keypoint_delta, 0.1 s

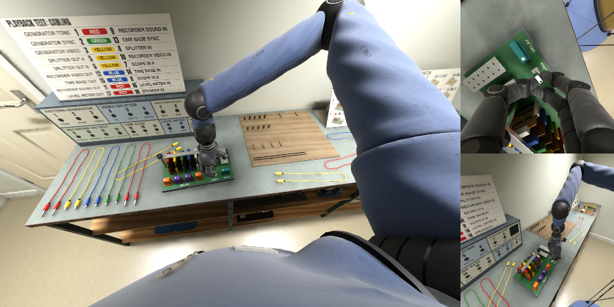R -88 631 395, 1 100 0, -43 0 -90, 0, tips 0 -10 174, 15 13 179, -15 -1 173. Base. Head -7 52. Camera 712, 0 79 61, 100 0 0

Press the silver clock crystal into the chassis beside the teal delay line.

R500503500500500500500500500t500528483i500464480m500484490 B500500500
